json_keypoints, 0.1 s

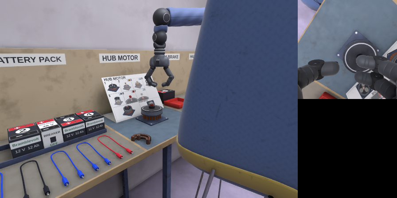R 519 -363 223, 1 0 -100, 93 37 1, 26, tips 0 -25 158, 15 24 160, -15 24 160. Base. Camera 41 414 386, 56 -79 -25, -82 -58 -2
{"arm": {"points": [517.2, -362.9, 343.0, 497.3, -371.5, 222.7, 540.4, -354.3, 223.3], "thumb": [0.0, -25.1, 158.4], "index": [15.2, 24.0, 159.9], "middle": [-15.2, 23.6, 160.1]}, "base": [0.0, 0.0, 0.000]}

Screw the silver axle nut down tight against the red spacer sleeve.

{"arm": {"points": [513.0, -361.1, 345.0, 491.9, -369.9, 224.9, 535.3, -352.2, 225.1], "thumb": [0.0, -25.6, 158.7], "index": [15.2, 23.7, 159.5], "middle": [-15.2, 23.9, 160.1]}}
